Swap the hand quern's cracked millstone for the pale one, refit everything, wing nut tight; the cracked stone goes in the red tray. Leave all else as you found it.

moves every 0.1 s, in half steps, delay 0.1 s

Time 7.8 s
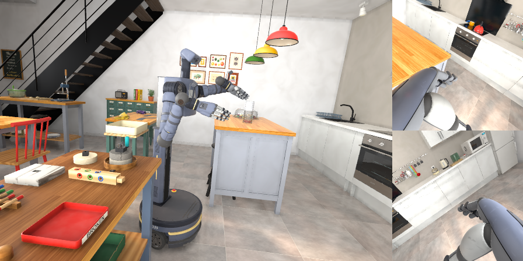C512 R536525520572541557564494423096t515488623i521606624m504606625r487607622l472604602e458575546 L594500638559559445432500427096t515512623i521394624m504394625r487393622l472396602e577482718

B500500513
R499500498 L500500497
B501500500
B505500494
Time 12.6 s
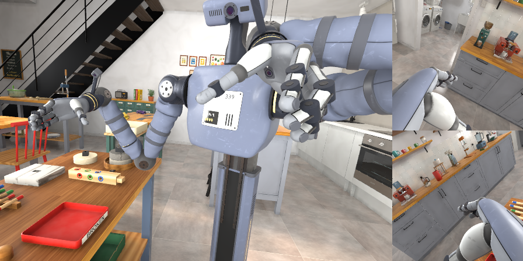C512 R406525386538541417411494456096t515488623i521606624m504606625r487607622l472604602e450575456 L507500301432559455445500583096t515512623i521394624m504394625r487393622l472396602e592482302

B519500485
R503498500 B515500489
B510500492
B506500494
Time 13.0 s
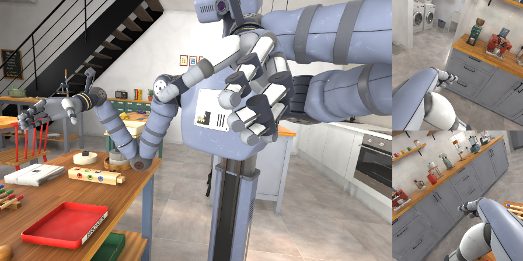C512 R400525385534541415409494460096t515488623i521606624m504606625r487607622l472604602e446575453 L496500296430559459449500586096t515512623i521394624m504394625r487393622l472396602e580482292

B502500495
B500500490
B499500480
B499500469
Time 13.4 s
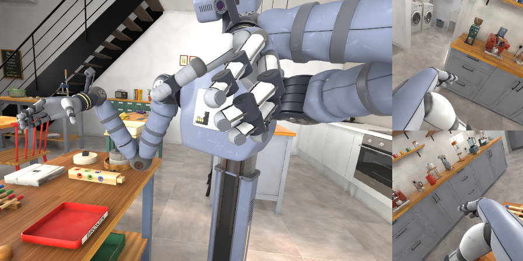C512 R399525387533541415408494462096t515488623i521606624m504606625r487607622l472604602e446575453 L494500296430559460450500587096t515512623i521394624m504394625r487393622l472396602e577482290

R497502502 B500500461
L497500502 B500500453
B500500446
B500500439
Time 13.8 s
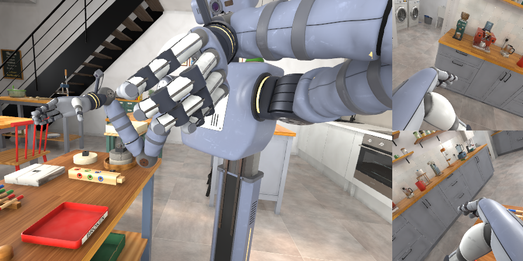C512 R396525403522541411404494473096t515488623i521606624m504606625r487607622l472604602e450575462 L479500302425559469461500592096t515512623i521394624m504394625r487393622l472396602e563482286

R501498502 B500500433
L498500501 B500500428
R500500503 B499500424
B499500421
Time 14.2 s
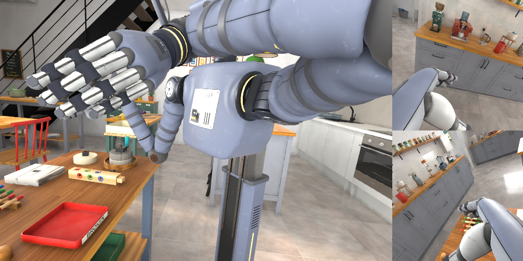C512 R395525431504541409400494493096t515488623i521606624m504606625r487607622l472604602e460575477 L456500315420559484481500598096t515512623i521394624m504394625r487393622l472396602e536482282

B499500418
B500500417
B500500418
B500500420
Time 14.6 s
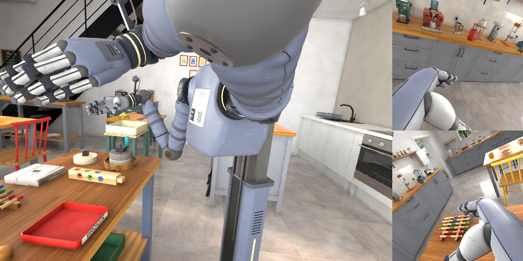C512 R403525463482541411402494517096t515488623i521606624m504606625r487607622l472604602e476575492 L434500336419559504505500600096t515512623i521394624m504394625r487393622l472396602e503482285

B499500422
B499500426
B499500431
B500500438
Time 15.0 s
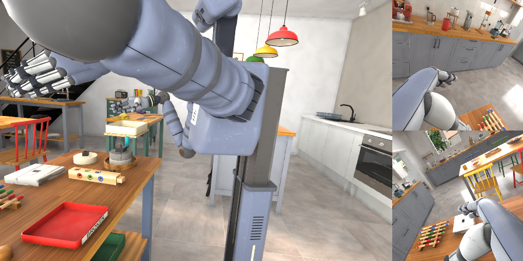C512 R416525491462541417408494539096t515488623i521606624m504606625r487607622l472604602e495575502 L417500360422559522527500596096t515512623i521394624m504394625r487393622l472396602e473482295

B500500444
B500500452
R500500497 B499499461
R500498497 B499499470
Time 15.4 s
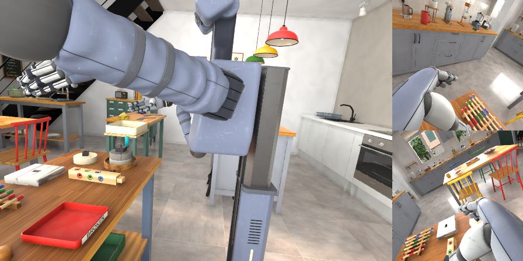C512 R429525508449541424416494553096t515488623i521606624m504606625r487607622l472604602e509575507 L409500378427559534542500591096t515512623i521394624m504394625r487393622l472396602e452482306

L502500496 B500499479
R499500498 B500499489
R496500498 L499500496
L500500497
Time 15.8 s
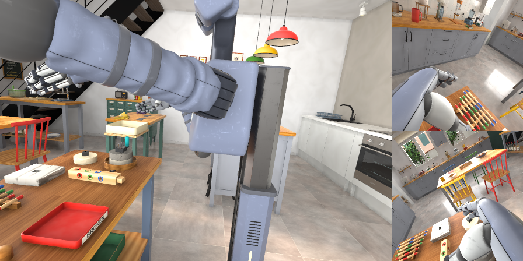C512 R434525513445541427419494558096t515488623i521606624m504606625r487607622l472604602e515575508 L407500385429559538547500588096t515512623i521394624m504394625r487393622l472396602e445482311

hold
hold
hold
hold
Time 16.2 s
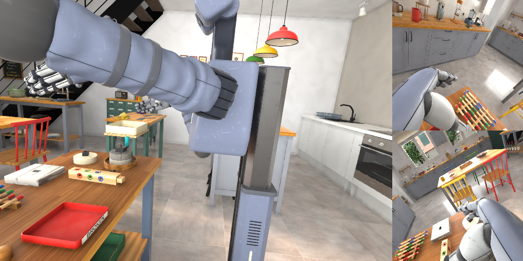C512 R433525513445541427419494558096t515488623i521606624m504606625r487607622l472604602e515575508 L408500384428559538547500588096t515512623i521394624m504394625r487393622l472396602e446482311

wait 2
Rt505503501i500503499 B500500500
Rt534524502i501513494m500508499r500503499
Rt557554489i503522488m500522494r499512496l498504497
Rt553580469i505532477m500535486r497525488l494507495
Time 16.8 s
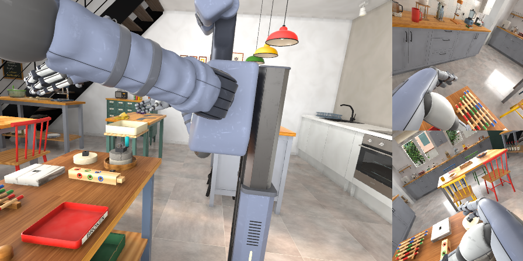C512 R433525513445541427419494558096t525493625i521610623m504608625r487607621l472604602e515575508 L408500384428559538547500588096t515512623i521394624m504394625r487393622l472396602e446482311

Rt516588454i504526479m500532484r496528484l491513489
Rt485567461i503514487m501521486r497520486l490516486
Ri501504495m501512489r498510491l494511489
Rt487510496i499497503m500505495
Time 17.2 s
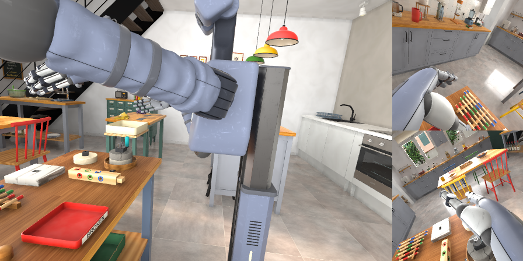C512 R433525513445541427419494558039t572590581i526641600m504646609r484637606l464615595e515575508 L408500384429559538547500588096t515512623i521394624m504394625r487393622l472396602e446482311

Rt496495505i493477518m499481513r500493506l499501499
Rt494480512i490444528m499432520r502454519l501480511
Rt485466511i493420521m501401488r505413500l509440509
Rt472457502i498431507m502418459r506414462l515424480
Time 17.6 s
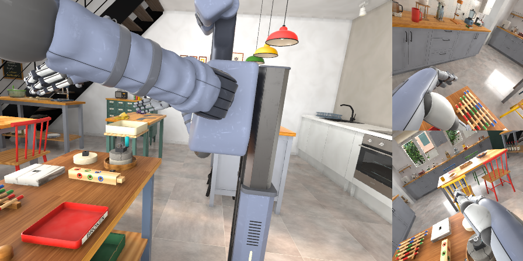C512 R433525513445541427419494558012t557595583i520618618m504625621r484626613l462615594e515575508 L408500384429559538547500588096t515512623i521394624m504394625r487393622l472396602e446482311

Rt472463494i501459497m502461456r505449446l513444459
Rt480476493i501485497r502486462l509480461
Rt489487496i500496499m501498493
Rt496497498i500497499m501499495l501501494
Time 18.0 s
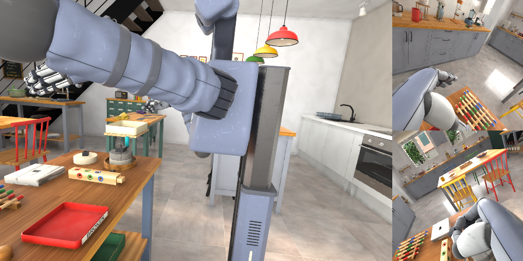C512 R433525513445541427419494558000t528549585i517551626m506544580r490541570l477538566e515575508 L408500384428559538547500588096t515512623i521394624m504394625r487393622l472396602e446482311

Rt499499499
R496500498503496500500t499499498
R488502494510490503500t499499498
R477506490518482504500t498499499
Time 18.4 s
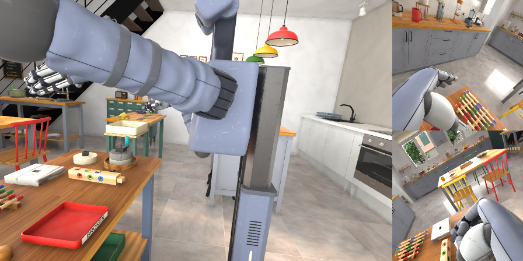C512 R433525513446541427418494557000t523545582i517548625m507543575r490540567l478539560e515575509 L408500384428559538547500588096t515512623i521394624m504394625r487393622l472396602e446482311

R469510486524474505500
R462512483529468508500t499500500
R458516481533464510500
R454522479537460512500
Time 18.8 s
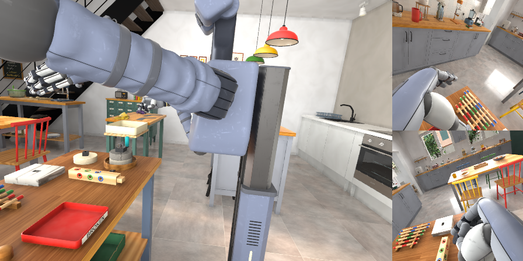C512 R427527510458551426410482539000t521544580i517548625m507543575r490540567l478539560e511572514 L408500384428559538547500588096t515512623i521394624m504394625r487393622l472396602e446482311

R453526481541458514500e473472540
R450532483543456517500e474466545
R452538489543456517500e474464545
R452544496542456519500e475462544
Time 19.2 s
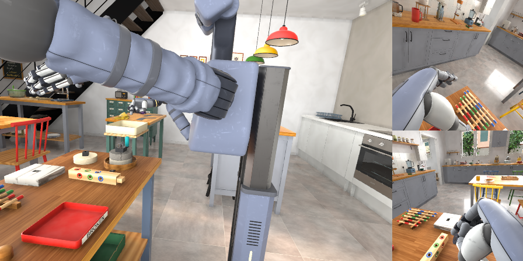C512 R418534506474569433406466502000t521544580i517548625m507543575r490540567l478539560e505566522 L408500384428559538547500588096t515512623i521394624m504394625r487393622l472396602e446482311

R455548504542458519500e478460544
R460550510540462520500e481458542
R466552518537464519500e486460538
R469552526533468517500e488460534
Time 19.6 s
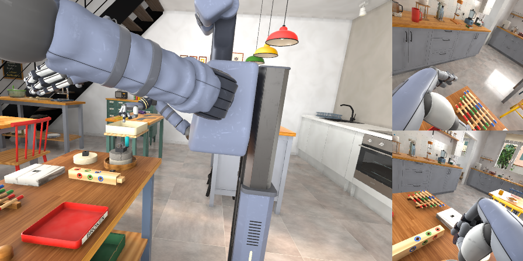C512 R408544507482585450417460462000t521544580i517548625m507543575r490540567l478539560e500558532 L407500384429559538547500588096t515512623i521394624m504394625r487393622l472396602e446482311

R474548532531474514500e490462530
R481542534528478514500e493466528
R485536534524482512500e497472522
R490530530517486510500e498476517
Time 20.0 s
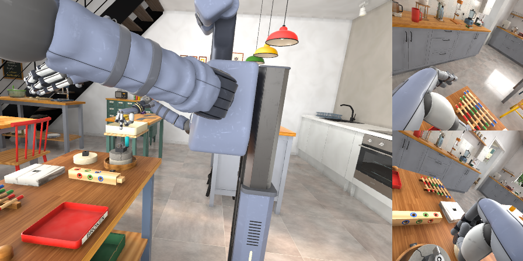C512 R403555514481592466432463437000t521544580i517548625m507543575r490540567l478539560e498550538 L407500384429559538547500588096t515512623i521394624m504394625r487393622l472396602e446482311

R492520523513490508500e500482513
R496514515508494504500e499488508
hold
hold
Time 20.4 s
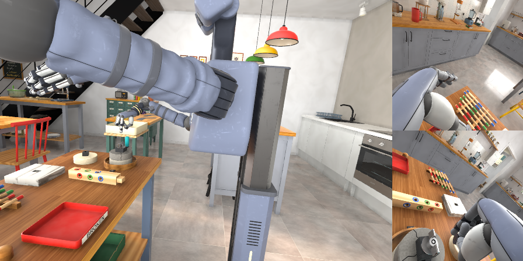C512 R401560519479594474439467428000t521544580i517548625m507543575r490540567l478539560e497546541 L408500384429559538547500588096t515512623i521394624m504394625r487393622l472396602e446482311

hold
hold
R493516488
R485536474
R483550468503498500500
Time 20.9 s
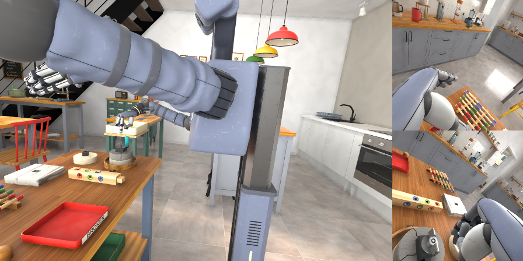C512 R400561519479594474439467428000t521544580i517548625m507543575r490540567l478539560e497546541 L408500384428559538547500588096t515512623i521394624m504394625r487393622l472396602e446482311

R484552472
R491550484500500500500
R500540493
R510524490
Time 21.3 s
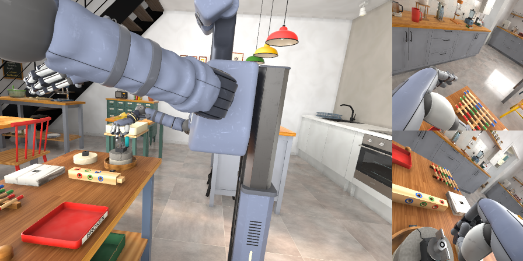C512 R397572513479595475440467427000t521544580i517548625m507543575r490540567l478539560e495550537 L407500384429559538547500588096t515512623i521394624m504394625r487393622l472396602e446482311

R515508484
R518500484
R518498491
R522500496i500499500
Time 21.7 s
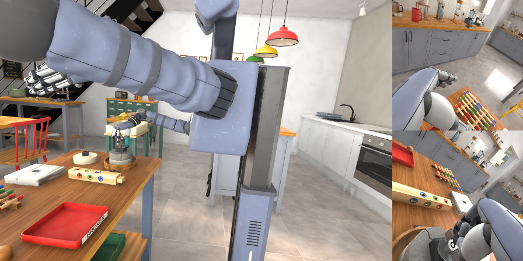C512 R400575511479594475440467427000t521544580i517549625m507543575r490540567l478539560e499552536 L408500384429559538547500588096t515512623i521394624m504394625r487393622l472396602e446482311

R527500500i500498499
R536500515
R541498534
R520498550i500501500
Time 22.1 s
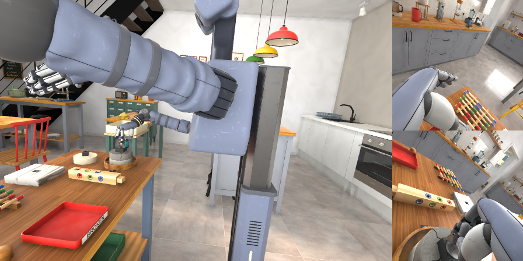C512 R405575511479595475440467427000t521544580i517547624m507543575r490540567l478539560e504552538 L407500384429559538547500588096t515512623i521394624m504394625r487393622l472396602e446482311

R488498557i500499500
R456498541
R440500513i500501500
R446500478i500503501
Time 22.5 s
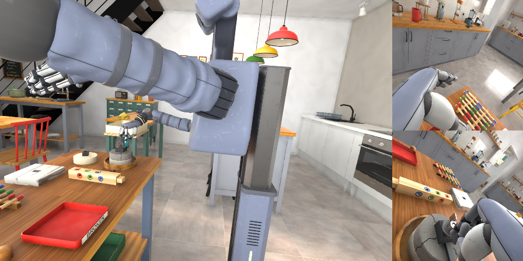C512 R404575521479594475440467427000t521544580i518545624m507543575r490540567l478539560e502550539 L408500384428558538547500588096t515512623i521394624m504394625r487393622l472396602e446482311

R464498452i499504501
R497498440i499504502
R528498444i499504502
R553500470
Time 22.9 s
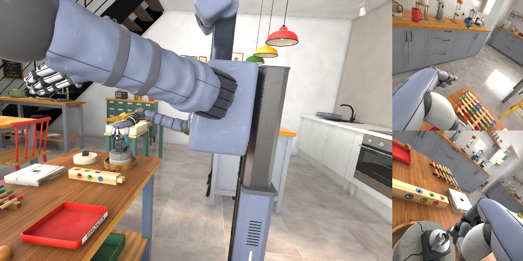C512 R397575514479595475440467427000t521544580i518545623m507543575r490540567l478539560e495551536 L407500384429559538547500588096t515512623i521394624m504394625r487393622l472396602e446482311

R561498501i499503501
R548500534
R524500555
R489500556i500498499
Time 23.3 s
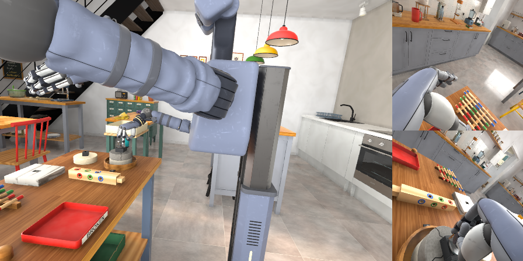C512 R408575513479595475440467427000t521544580i517551626m507543575r490540567l478539560e506552539 L408500384428559538547500588096t515512623i521394624m504394625r487393622l472396602e446482311

R461500545
R442498516i500498500
R440498487i500498500
R462498456
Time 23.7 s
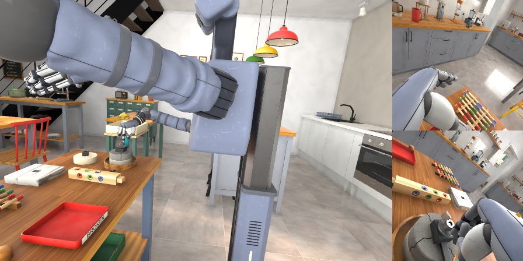C512 R402574521479594475440467427000t521544580i517548624m507543575r490540567l478539560e499550539 L408500384428559538547500588096t515512623i521394624m504394625r487393622l472396602e446482311

R490498440i500502501
R523498445i499503501
R549500463i499504501
R559500498i499503501
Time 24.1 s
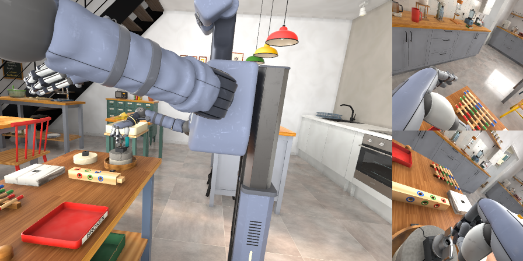C512 R398574511479595475440467427000t521544580i517547624m507543575r490540567l478539560e497552536 L407500384429559538547500588096t515512623i521394624m504394625r487393622l472396602e446482311

R553500527
R527498552
R497498560
R465498547i500498499
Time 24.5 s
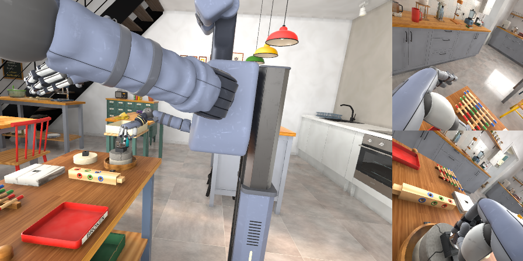C512 R408574515479594475440467427000t521544580i517552626m507543575r490540567l478539560e507551539 L408500384428558538547500588096t515512623i521394624m504394625r487393622l472396602e446482311

R444500522i500497499
R442500489
R455498461
R487498442i499503501
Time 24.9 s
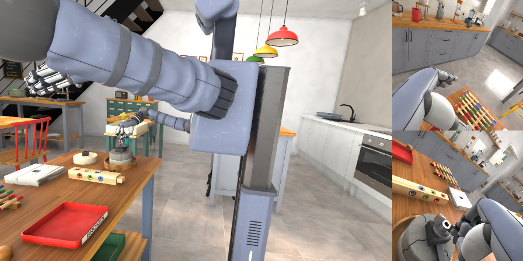C512 R399574520479594475440467427000t521544580i518545623m507543575r490540567l478539560e497550538 L408500384428559538547500588096t515512623i521394624m504394625r487393622l472396602e446482311

R517498440
R545500461
R561498491e563498520
R554500525i500501500
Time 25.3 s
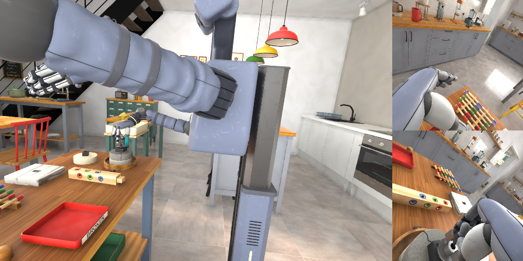C512 R401574510479595475440467427000t521544580i517549625m507543575r490540567l478539560e500552537 L407500384429559538547500588096t515512623i521394624m504394625r487393622l472396602e446482311

R533500550i500501500
R499500558
R469500551i500497499
R446498525i500496499
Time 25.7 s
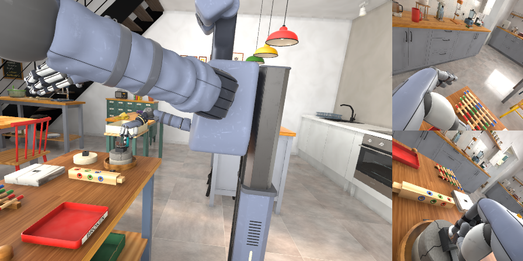C512 R408574518479594475440467427000t521544580i517552626m507543575r490540567l478539560e506550540 L408500384428558538547500588096t515512623i521394624m504394625r487393622l472396602e446482311

R439498496i500496499
R455498464i500497499
R479498443i500498499
R515498446
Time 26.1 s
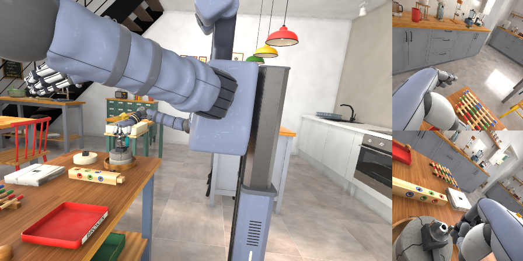C512 R397573519479594475440467427000t521544580i518543623m507543575r490540567l478539560e495549538 L407500384429559538547500588096t515512623i521394624m504394625r487393622l472396602e446482311

R540498460
R533484477
R510468493
R498452501i500501501
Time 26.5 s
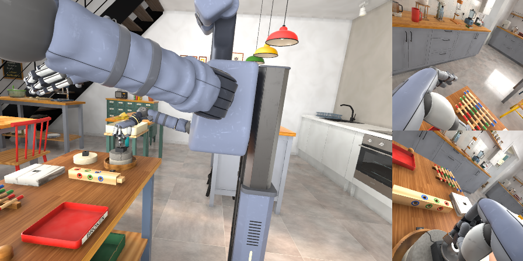C512 R402572510479595475440467427000t521544580i518543623m507543575r490540567l478539560e500551538 L408500384428559538547500588096t515512623i521394624m504394625r487393622l472396602e446482311

R497446500i500502501
R500462500i499503501
Ri499503501
Ri500502501
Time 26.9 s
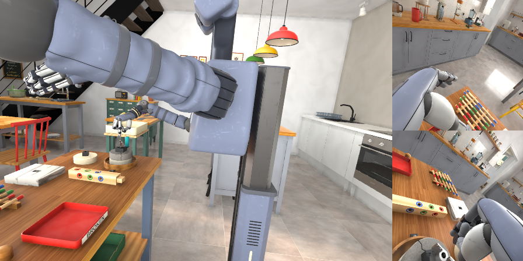C512 R401562510479595475440467427000t521544580i518545624m507543575r490540567l478539560e499548540 L407500384429559538547500588096t515512623i521394624m504394625r487393622l472396602e446482311

R500500500
Ri500502500
Rt500500508i499510503m499500504
Rt498492529i499529505m498505522
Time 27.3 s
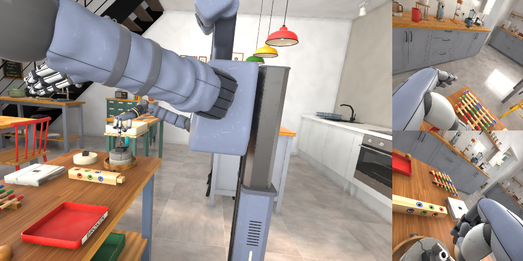C512 R401562510479595475440467427000t521544580i518547624m507543575r490540567l478539560e499548540 L407500384429559538547500588096t515512623i521394624m504394625r487393622l472396602e446482311

Rt495468542i501546502m498529543
Rt495449534i504542499m501552544l501500500
Rt496454516m503552527
Rt498472500i503516496m501536508
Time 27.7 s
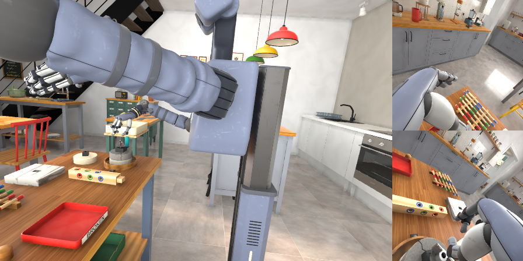C512 R402562510479594475440467427047t517517623i519590628m505568618r490540567l478539560e499548540 L408500384428559538547500588096t515512623i521394624m504394625r487393622l472396602e446482311

Rt499489497i504509498m500518500
hold
hold
R499502506507510492500t500510501i500493501m500492500
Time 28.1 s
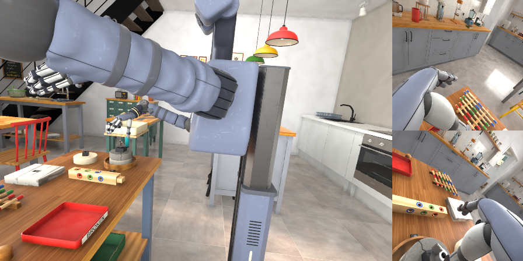C512 R402562510479594475440467427096t515489623i523605625m506605626r490540567l479539560e499548540 L408500384428559538547500588096t515512623i521394624m504394625r487393622l472396602e446482311

R500506510515522484500t500517502i500488501m500488500
R501508512520526480500t500516501i500490500m500488500
R501508512519524478500t500512500m500488500
R501510512519524478500t500511500i500494499m500488500
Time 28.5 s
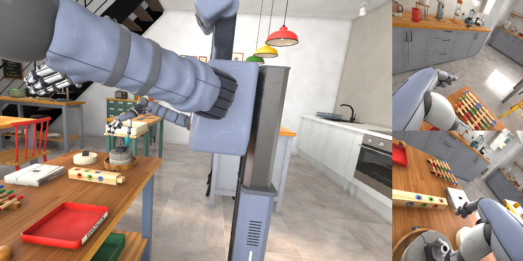C512 R402564512486598486428480433076t515503625i523592627m506595625r490540567l479539560e499545542 L408500384428559538547500588096t515512623i521394624m504394625r487393622l472396602e446482311

R501516512518524481500t500513500i500490500m500488500
R500530510513518488500t500513500i500489500m500488500
R501540504507510492500t500510500i500489500m500488500
R501542502t500502500i500489500m500489500
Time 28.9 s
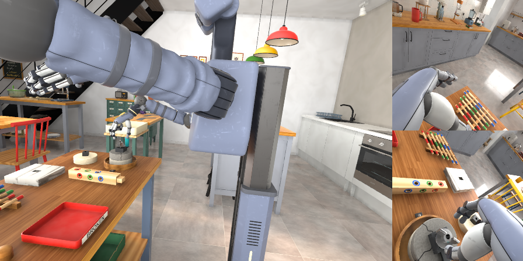C512 R402568515498600499417498444050t515517625i523583626m506580626r490540567l479539560e496543543 L407500384428559538547500588096t515512623i521394624m504394625r487393622l472396602e446482311

R500532500t500502500i500490500m500495500
R500518500t500502500i500494500m500497500
Rt500504499i500498499m500497499r500500499
Rt501514497i499494499m500492498r500500497l500500498
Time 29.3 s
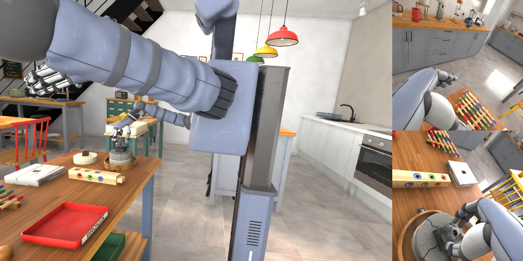C512 R402575515500600500416500446034t515522625i523571626m506571626r490540567l479539560e497544542 L408500384429559538547500588096t515512623i521394624m504394625r487393622l472396602e446482311

Rt500501500i500499500m501500500r500500499l501500500
Rt500501501i500498501m500498501r500500501
Rt500505501i501491500m500497501l500500501
Rt500503500i500495500
